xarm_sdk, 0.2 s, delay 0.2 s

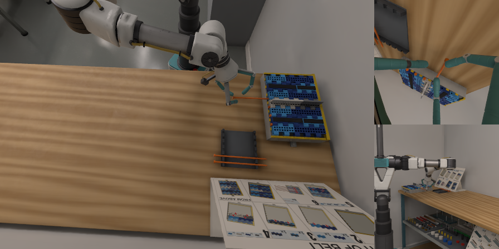R 505 -412 52, 55 5 -84, -30 94 -14, 39, tips 0 -26 168, 22 13 167, -23 13 168. Base. Camera 511 -807 682, -19 28 -94, 84 54 0
arm.set_servo_cartesian([505.3, -412.3, 51.7, -170.4, 31.9, -157.3])
arm.set_gripper_position(192)
arm.move_thumb(0.0, -25.9, 167.6)
arm.move_index(22.3, 12.9, 167.4)
arm.move_middle(-23.3, 13.1, 167.5)
base.move(0.0, 0.0, 0.0)

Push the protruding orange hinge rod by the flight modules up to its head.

arm.set_servo_cartesian([507.8, -417.4, 35.9, -169.6, 34.3, -157.4])
arm.set_gripper_position(194)
arm.move_thumb(0.0, -26.1, 167.7)
arm.move_index(22.3, 13.2, 168.1)
arm.move_middle(-24.0, 13.5, 167.1)
base.move(0.0, -0.1, 0.0)
